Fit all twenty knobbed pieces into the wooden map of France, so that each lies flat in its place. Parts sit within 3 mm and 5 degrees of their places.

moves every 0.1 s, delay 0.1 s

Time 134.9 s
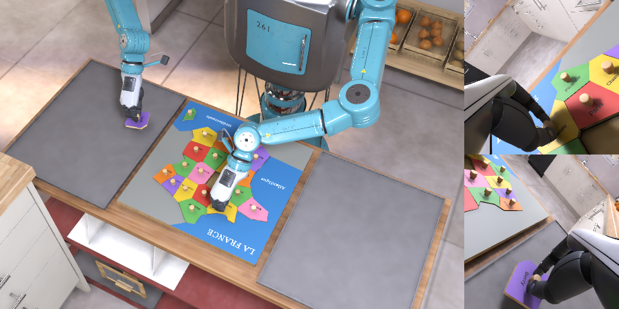C555 R432799502501600500476500403002t516534625i516557626m506545563e414735593 L497807430502600498552500585003t515467624i516443625m506456563e579736460

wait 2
Lt500496499i500503499
Lt500501500i500501500
Li500499500
Lt500502500i500498500
hold
Lt500501500
R502497499500499500500
R506492495500497501500 Li499497500m500499504
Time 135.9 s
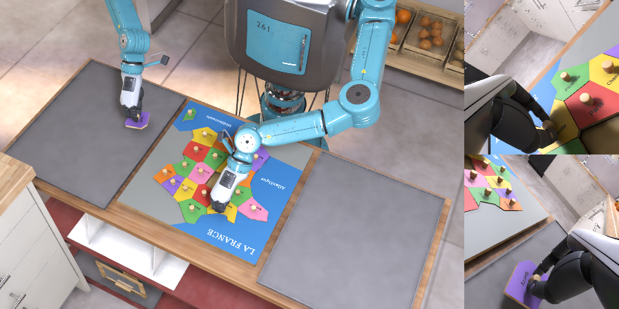C555 R432799502501600500476500403002t516534625i516558626m506545563e414735593 L497807430502600499552499585006t515469624i516441625m506456563e579736460

R515490487501492501500 Lm500501504
R528491476502485501500e499503471 Lm500501508
R539495466502479501500e502506456 L501497499t500504500i500495500m500500505
R546498461502475501500 L502490499i500495500m500499504
R550499459503473501500 L508479501500503500500m500500502
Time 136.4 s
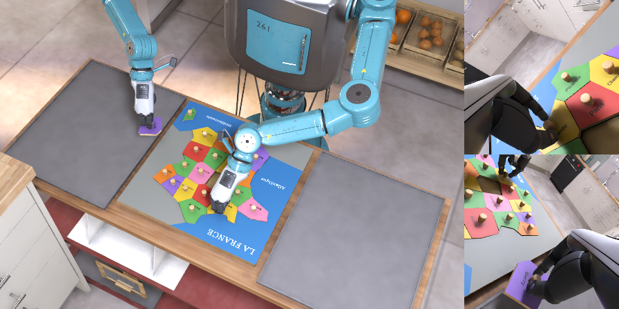C555 R445796490499600503501503400002t516534625i516558626m506545563e414737581 L497806430502600499552499585010t515471624i515435625m506456570e579735460

R550499458503473501500 L517468503500506500500t500502500m500500502
R550499458503473500500 L532467505501510500500m500500502
R550500459503473500500e526501441 L547475507501515500500m500500502e559479495
R550500459503474500500 L558483509501518501500e567482500
R550499458503474500500 L561487510501519500500
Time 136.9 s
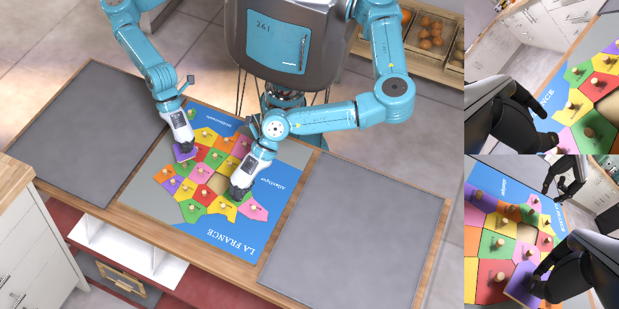C555 R469796470496600507545508411002t516534625i516558626m506545563e424740550 L510793432502600499564500577014t515474624i515433625m506456573e596727457

R547503461503475499500 L561488510501519500500
R542510465503477499500 L561488509501519500500
R531516474502483500500 L562489510501519500500
R517517486500491500500 L562489510501520500500
R505513495499497500500 L558489509501519500500
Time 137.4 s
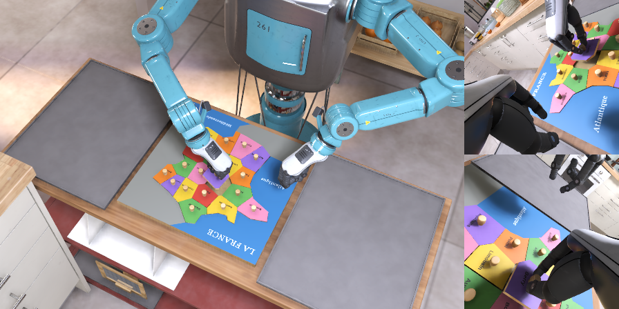C555 R493800451493599511578513439002t516534625i516558626m506545563e448742525 L546786437501600499588500548014t515474624i515433625m506456574e632721466

R500507499 L553489508501517500500
R499502499 L543492507501514500500
L530495504501509500500
L516497502501505500500
hold
